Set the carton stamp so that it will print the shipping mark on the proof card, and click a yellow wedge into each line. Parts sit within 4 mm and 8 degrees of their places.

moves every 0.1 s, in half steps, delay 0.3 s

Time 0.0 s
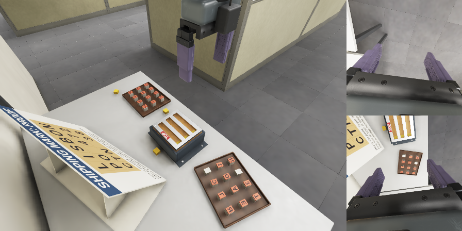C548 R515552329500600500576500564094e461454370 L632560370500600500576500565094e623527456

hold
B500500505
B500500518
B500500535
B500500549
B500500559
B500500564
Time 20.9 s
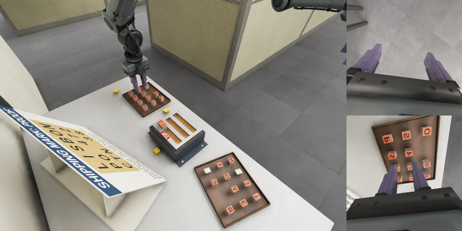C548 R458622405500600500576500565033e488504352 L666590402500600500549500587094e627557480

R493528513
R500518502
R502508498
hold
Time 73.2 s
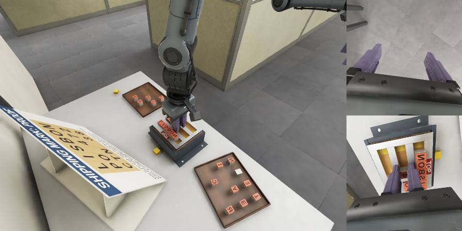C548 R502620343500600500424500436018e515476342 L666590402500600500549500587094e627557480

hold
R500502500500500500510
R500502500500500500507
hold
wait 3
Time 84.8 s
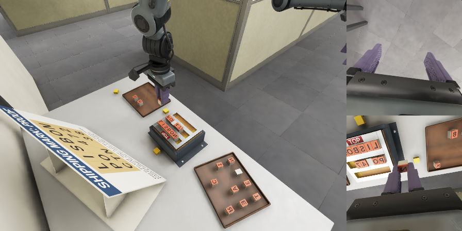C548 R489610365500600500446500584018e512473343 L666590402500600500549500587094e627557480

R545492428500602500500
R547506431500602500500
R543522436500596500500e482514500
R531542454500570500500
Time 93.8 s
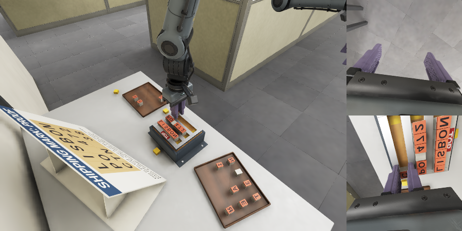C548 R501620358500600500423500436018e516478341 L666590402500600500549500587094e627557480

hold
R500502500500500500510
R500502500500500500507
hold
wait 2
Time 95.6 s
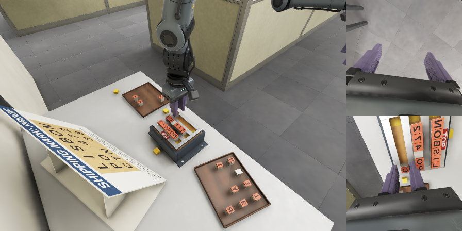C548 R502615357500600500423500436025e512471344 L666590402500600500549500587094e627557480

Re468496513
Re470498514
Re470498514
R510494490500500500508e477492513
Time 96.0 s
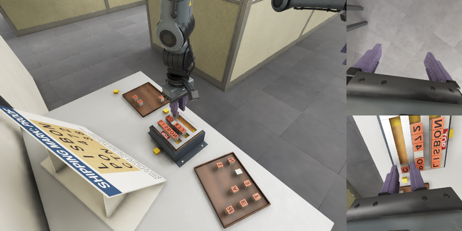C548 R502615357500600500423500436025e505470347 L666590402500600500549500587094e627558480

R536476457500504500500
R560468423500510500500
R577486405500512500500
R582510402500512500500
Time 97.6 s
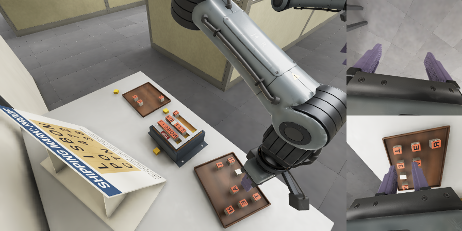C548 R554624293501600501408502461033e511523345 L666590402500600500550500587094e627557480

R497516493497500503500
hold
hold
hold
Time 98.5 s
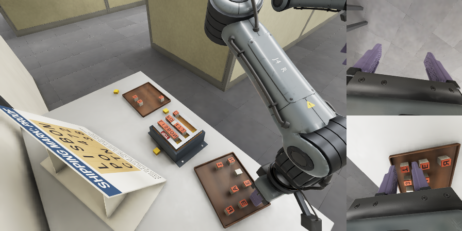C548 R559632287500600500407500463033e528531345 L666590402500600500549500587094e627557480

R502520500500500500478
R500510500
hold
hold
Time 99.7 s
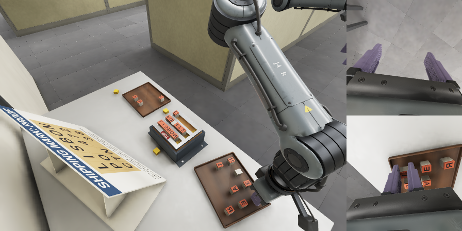C548 R559633287499600500407499463019e530532346 L666590402500600500549500587094e627557480

R438452576500490500500
R430474591502488498500
R424488600504486499500e470344504 Le500502500
R419494605502486498500e492366508
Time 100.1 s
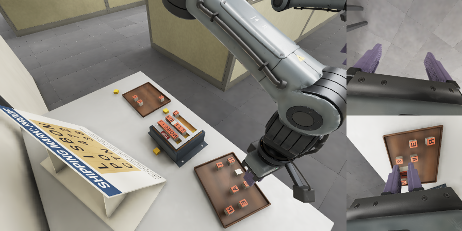C548 R550616297500600498409499458018e507517345 L666590402500600500550500587094e627557480

R415496604502488498500
R413496603502486500500
R416496600500486500500
R418498598500488498500
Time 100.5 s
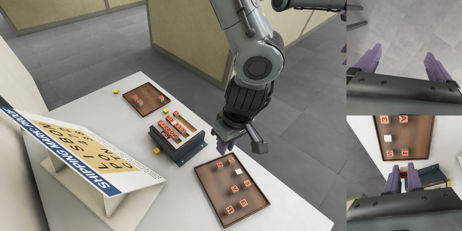C548 R533614319500600499414499449018e498486346 L666590402500600500549500587094e627558480

R419502596500488498500
R430508585500488500500
R444518567502490500500
R466524543502494500500
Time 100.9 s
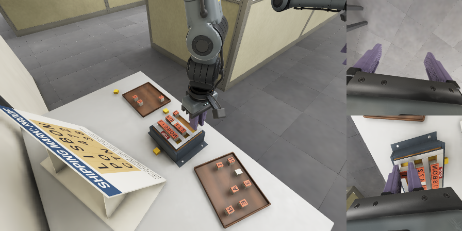C548 R515613342500600500419500441018e499470349 L666590402500600500549500587094e627557480

R485524519
R498518502
hold
hold
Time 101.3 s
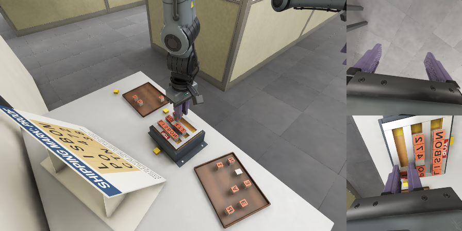C548 R504617355500600500423500436018e499471349 L666590402500600500549500587094e627557480

hold
R498502502
R498506502
R498510502
R500510502
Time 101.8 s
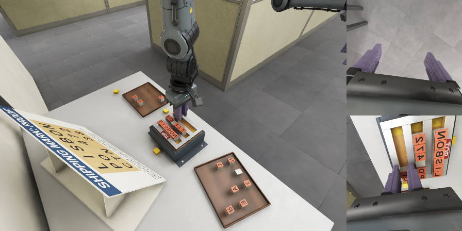C548 R504619354500600500423500436018e498473349 L666590402500600500549500587094e627557480

R500512502
R498512502
R498508502
hold
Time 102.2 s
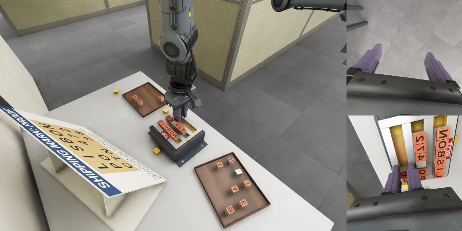C548 R504621355500600500423500436018e498475349 L666590402500600500549500587094e627557480

hold
R500504502498500500510
R500504502498500500507
R500504502500500500500
hold
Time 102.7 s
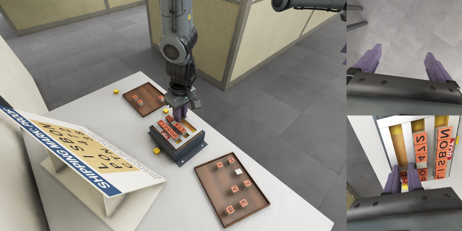C548 R504622355500600500423500436018e497477348 L666590402500600500549500587094e627557480

hold
hold
R500486498
R503460495
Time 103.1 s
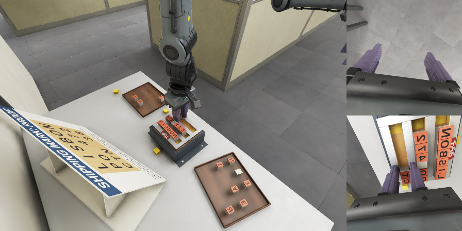C548 R504622355500600500423500436025e497477348 L666590402500600500549500587094e627558480

R521448478500504500508
R551454454500512500500
R576476435500516500500
R587506423500518500500
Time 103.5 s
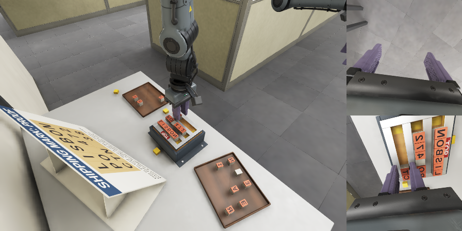C548 R504617354500600500423500436025e498473349 L666590402500600500549500587094e627557480

R592526418502520500500
R592536418502520500500
R592540420500520500500
R589542422498520500500
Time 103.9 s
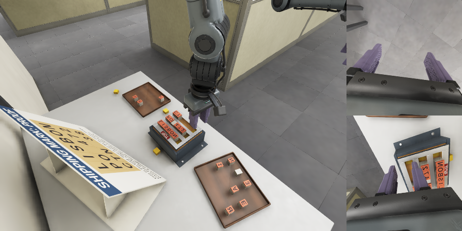C548 R521614339500600500416500446033e499471349 L666590402500600500549500587094e627558480

R577544433498516502500
R556544451500512502500
R533540471500506500500
R513532489
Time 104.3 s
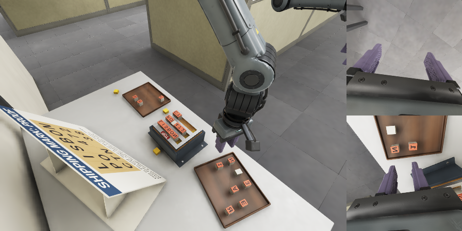C548 R541623321501600500408501460033e498493346 L666590402500600500549500587094e627557480

R500522498
hold
hold
hold
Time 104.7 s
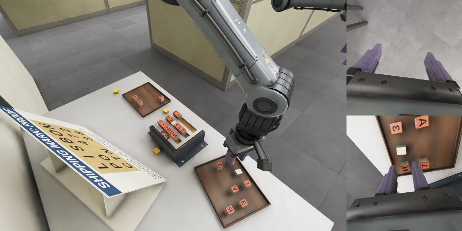C548 R547631316500600501407500464033e501511346 L666590402500600500549500587094e627557480

hold
R500514500
R500524498500498500500
R502526500
R500520500500500500478
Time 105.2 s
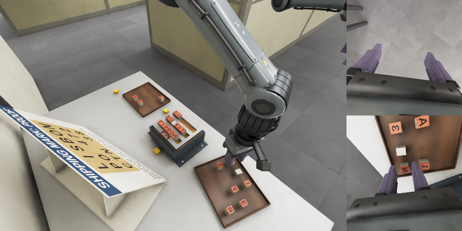C548 R547631316500600500407500464033e501512346 L666590402500600500549500587094e627557480

R500512500
hold
hold
hold
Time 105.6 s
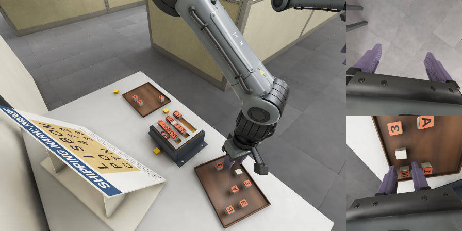C548 R547637316500600500407500463033e502517347 L666590402500600500549500587094e627557480

hold
R500494500
R498468502
R493438505500498500490
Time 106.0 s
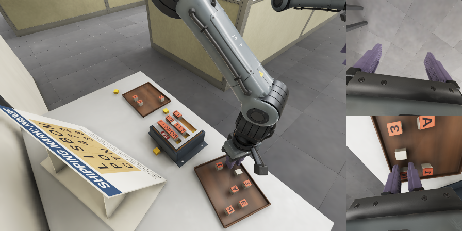C548 R547637316500600500407500463019e502517347 L666590402500600500549500587094e627557480

R478410516500494500500
R460396534500490500500
R436412555502486500500e490346508
R420436572502482500500
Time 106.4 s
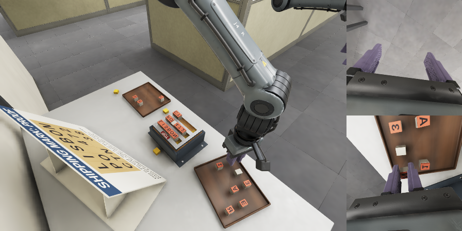C548 R547630317500600500407500463019e500510346 L666590402500600500549500587094e627557480

R407462584502480500500
R400482586502480500500
R401498584500478498500
R406512579500478498500
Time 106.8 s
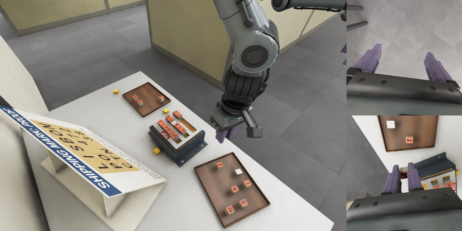C548 R534611328500600499412500453018e498478348 L666590402500600500550500587094e627557480

R431530560500486500500
R459546538500492500500
R482542516
R495528505500498500500
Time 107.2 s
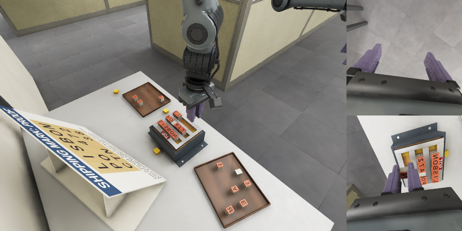C548 R512610346500600500421500439018e499466351 L666590402500600500550500587094e627557480

R498514500
hold
hold
hold
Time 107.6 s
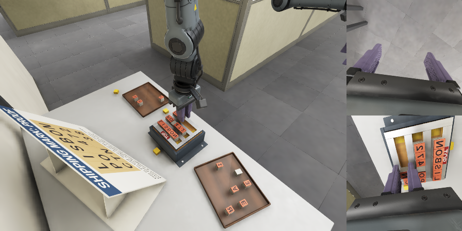C548 R507618352500600500423500436018e497473349 L666590402500600500549500587094e627557480

R500502500
R500506500
R500510500
R500512500
R500512502
R498512502
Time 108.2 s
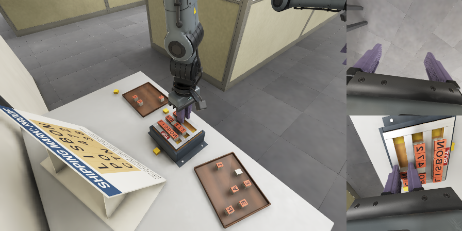C548 R507619351500600500423500436018e497474349 L666590402500600500549500587094e627557480

R498508502
hold
hold
R500502502500500500510
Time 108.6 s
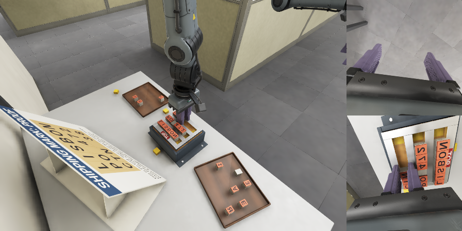C548 R506622352500600500423500436018e497477349 L666590402500600500549500587094e627557480

R500502502500500500507
hold
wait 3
R503484497
R506456493
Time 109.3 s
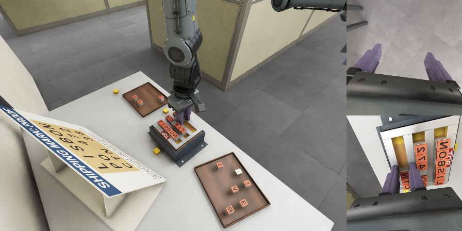C548 R506622352500600500423500436025e497477349 L666590402500600500549500587094e627557480

R524446475500506500508
R554456444500514500500
R579482422500520500500
R588510411500522500500
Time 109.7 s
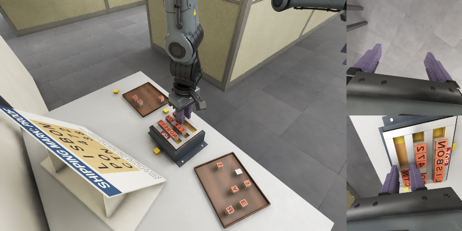C548 R507618351500600500423500436025e497473349 L666590402500600500549500587094e627557480

R592530410500524500500
R593536408500524500500
R591540408500522500500
R588542409500522502500
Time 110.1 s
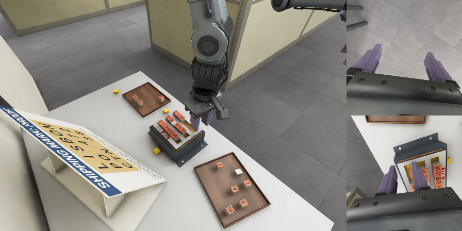C548 R522614336500600500415500447033e498473349 L666590402500600500549500587094e627557480

R577546423500520502500
R560548442500516500500
R537544463498508500500
R514534485498502502500
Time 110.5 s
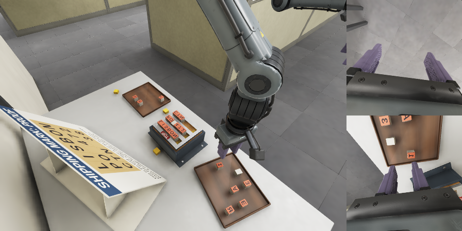C548 R542622315500600500407500463033e499500346 L666590402500600500549500587094e627557480

R501522496
hold
hold
hold
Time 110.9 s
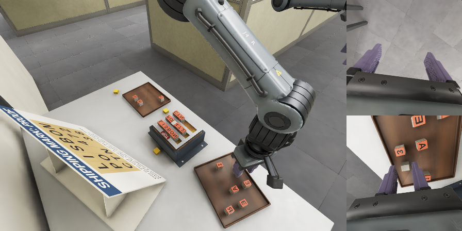C548 R551631306500600500404500471033e506519346 L666590402500600500549500587094e627557480

hold
R500512500
R500522500
R500522500
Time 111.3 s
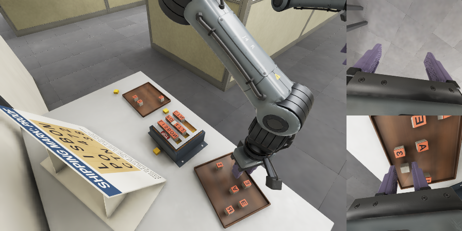C548 R551632306500600500404500471033e506520346 L666590402500600500549500587094e627557480

R500516500500500500478
R500508498
hold
hold
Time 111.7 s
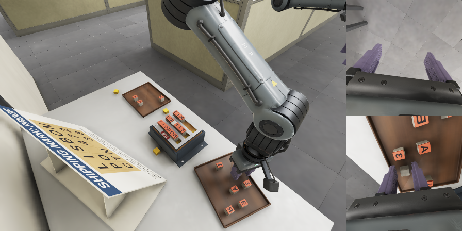C548 R551636306500600500404500471033e507523347 L666590402500600500549500587094e627557480

hold
hold
R500494502
R497470503
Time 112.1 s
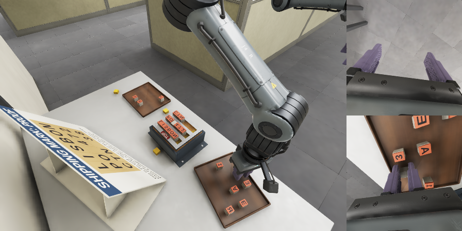C548 R551637306500600500404500470019e508524347 L666590402500600500549500587094e627557480

R492440506500498500490
R473414520500494500500
R453408543500488500500
R431430568500482500500
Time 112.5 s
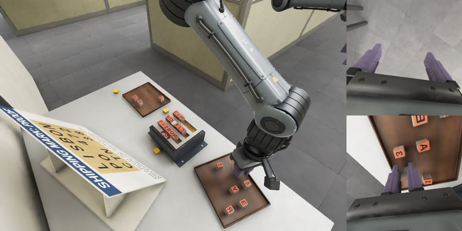C548 R551632307500600500404500470019e506521347 L666590402500600500549500587094e627557480

R417456586502476498500e481356512
R409478594504474499500e492388517
R407490594502476498500
R405496593500476500500
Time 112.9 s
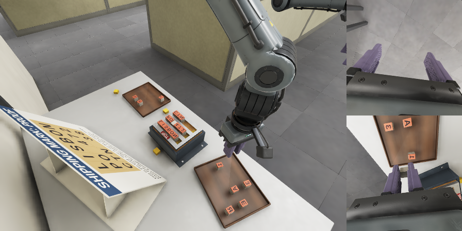C548 R539615318499600499408499460018e498494346 L666590402500600500550500587094e627557480

R410502588500476500500
R428512572502480500500
R449520552500486500500
R471524528500492500500
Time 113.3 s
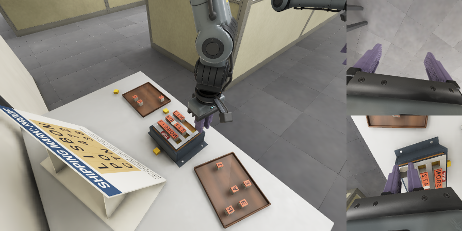C548 R519613339500600499418500443018e498473349 L666590402500600500549500587094e627557480

R491522510
R500512500
R500504498
hold
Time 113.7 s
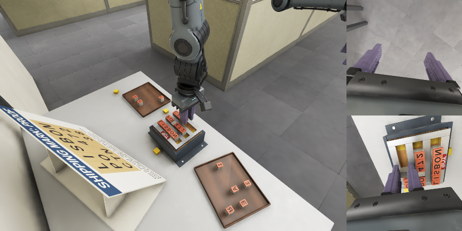C548 R509618349500600500423500436018e498472349 L666590402500600500549500587094e627557480

hold
R500502500
R500506500
R500510500
R500510500
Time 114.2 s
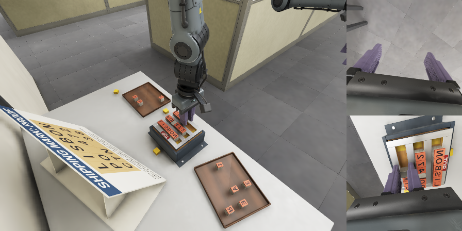C548 R509619348500600500423500436018e497474349 L666590402500600500549500587094e627557480

R500512500
R498512502
R498508502
hold
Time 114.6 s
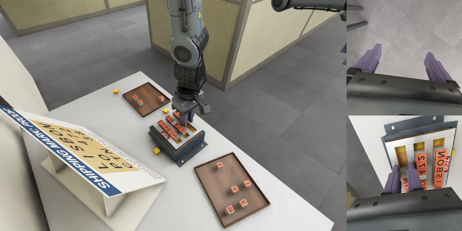C548 R509621349500600500423500436018e497476349 L666590402500600500549500587094e627557480

hold
R500502500500500500510
R500502500500500500507
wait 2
R500486498
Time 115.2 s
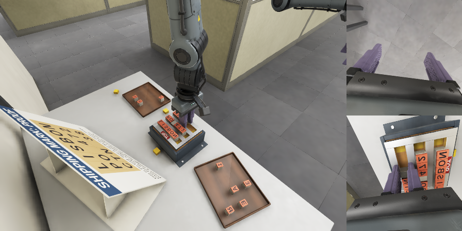C548 R509622349500600500423500436018e497477348 L666590402500600500549500587094e627557480

R503462497
R519448478500504500508
R544450451500510500500
R563470428500514500500
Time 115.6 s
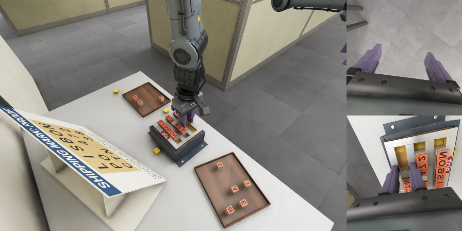C548 R509621349500600500423500436025e497476349 L666590402500600500549500587094e627557480

R574498416500516500500
R579518413500516500500
R582528410500518500500
R582530410500518500500
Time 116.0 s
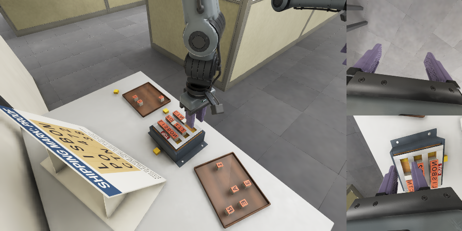C548 R517612339500600500419500441033e498469350 L666590402500600500549500587094e627557480

R580532409500516500500
R578534411498516502500
R575536414498518502500
R565540429500514500500
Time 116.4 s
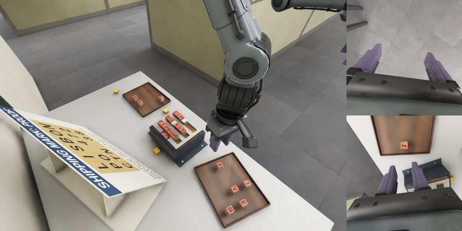C548 R535617319500600500412500452033e498488346 L666590402500600500549500587094e627557480

R548542449500510500500
R527538469
R509530488
R501520496498500502500
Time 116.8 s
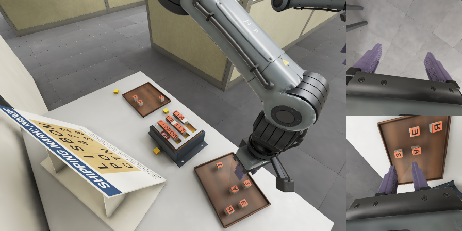C548 R551625301501600501407501464033e506519346 L666590402500600500549500587094e627557480

hold
hold
hold
hold
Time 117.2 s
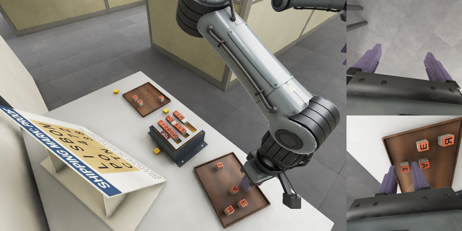C548 R555631297500600500406500466033e514527346 L666590402500600500549500587094e627557480

R500512500
R500524500500498500500
R502526500
R500520500500500500478
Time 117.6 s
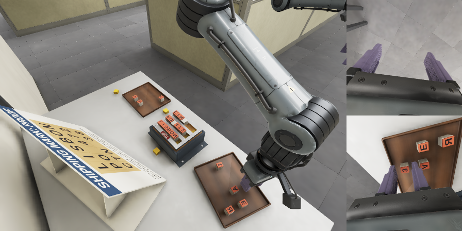C548 R555632297500600500406500466033e514527346 L666590402500600500549500587094e627557480

R500512500
hold
hold
hold
